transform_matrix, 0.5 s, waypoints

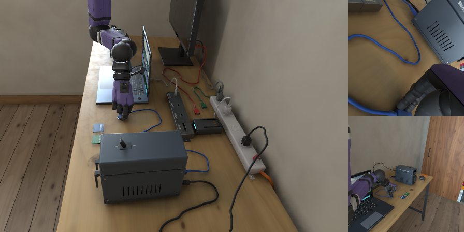R 65 -344 15, -15 2 -99, 15 -99 -4, 13, tips 5 30 124, 20 55 121, 5 61 124, -8 26 69, -18 29 64. Base. Camera 53 -1050 595, 23 75 -63, 97 -19 12
matrix: 0.977 0.151 -0.149 0.065 0.156 -0.988 0.020 -0.344 -0.144 -0.042 -0.989 0.015; gripper: 0.013; thumb: 0.005 0.030 0.124; index: 0.020 0.055 0.121; middle: 0.005 0.061 0.124; ring: -0.008 0.026 0.069; little: -0.018 0.029 0.064
base: 0.000 0.000 0.000

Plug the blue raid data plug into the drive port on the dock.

matrix: 0.977 0.152 -0.149 0.065 0.157 -0.987 0.024 -0.344 -0.143 -0.047 -0.989 0.013; gripper: 0.000; thumb: 0.028 0.038 0.122; index: 0.021 0.052 0.120; middle: 0.004 0.058 0.124; little: -0.017 0.029 0.064
